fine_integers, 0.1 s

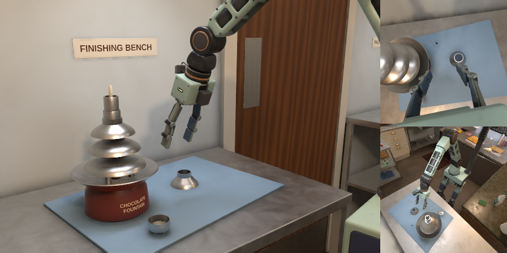R 612 23 184, 38 1 -92, 4 -100 0, 74. Base. Camera -83 669 444, 69 -69 -24, -71 -71 -1
61244,2317,18401,-30739,-614,-6093,7357,0,0,0

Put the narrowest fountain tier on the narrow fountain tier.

62639,-909,14748,-30812,244,-6320,7357,-22,-19,-4
